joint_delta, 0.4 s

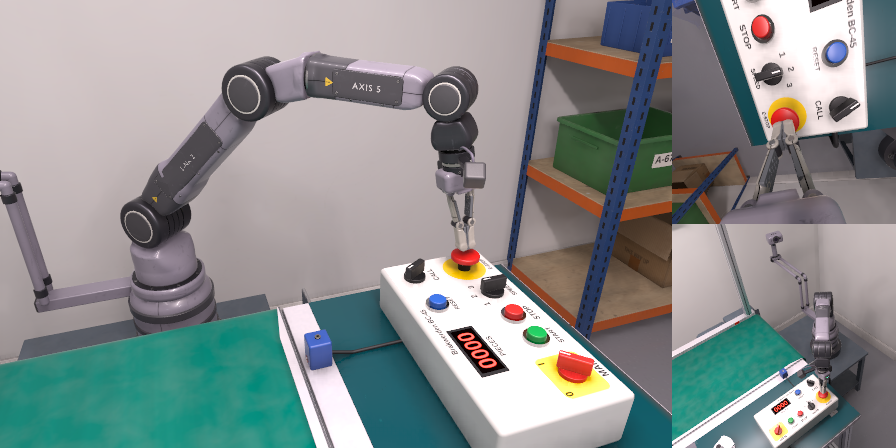R joints -48 39 53 0 77 47, 385 420 120, 13 13 -98, 1 -99 -13, 0. Camera 940 67 476, -85 26 -46, 30 95 -2

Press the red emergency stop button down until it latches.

R500453428502618500550
